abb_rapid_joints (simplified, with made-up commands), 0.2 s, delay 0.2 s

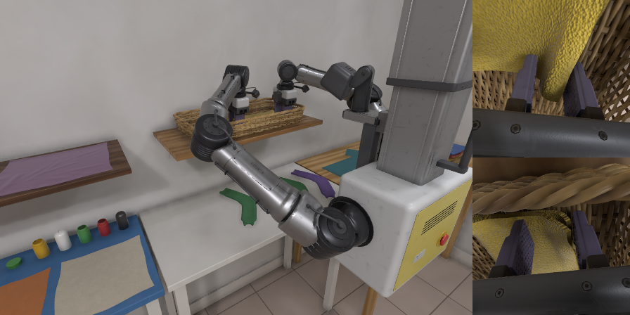R joints 124 15 -92 68 114 -105 -34, 551 -56 386, 10 0 -99, -99 0 -10, 44. L joints 126 29 -94 76 113 -106 -41, 551 175 387, 11 0 -99, -99 0 -11, 31. Torso joints 340. Base. Camera -268 648 664, 79 -45 -41, -51 -86 -4
T_ROB_R: MoveAbsJ [124.2,14.6,-92.1,68.4,113.9,-104.6,-33.9], v10, fine, tool0;
T_ROB_R: g_MoveTo 43.6;
T_ROB_L: MoveAbsJ [125.5,29.2,-94.2,76.0,112.6,-105.9,-41.1], v10, fine, tool0;
T_ROB_L: g_MoveTo 30.7;
Set_torso [340.5];
Set_base [0.0,0.0,0.0];

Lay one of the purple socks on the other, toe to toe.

T_ROB_R: MoveAbsJ [127.4,16.6,-89.7,71.5,110.6,-101.3,-32.3], v150, fine, tool0;
T_ROB_R: g_MoveTo 60.7;
T_ROB_L: MoveAbsJ [128.4,31.1,-91.4,78.3,110.1,-103.1,-39.9], v150, fine, tool0;
T_ROB_L: g_MoveTo 61.1;
Set_base [0.0,0.2,0.0];
